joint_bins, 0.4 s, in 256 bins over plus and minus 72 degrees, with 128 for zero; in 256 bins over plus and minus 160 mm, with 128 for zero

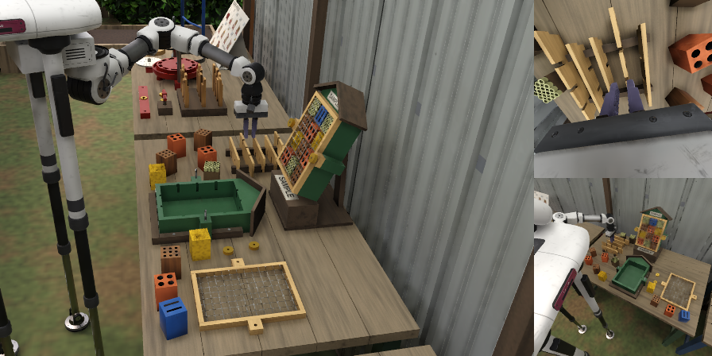R joints -33 104 102 99 77 76 47, 743 -133 881, 0 0 -100, -94 34 0, 16. Torso joints 618. Base. Camera -198 -1605 1730, 49 71 -51, 84 -54 6

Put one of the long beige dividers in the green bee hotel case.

127 125 131 129 131 125 128 36 128 128 128 128
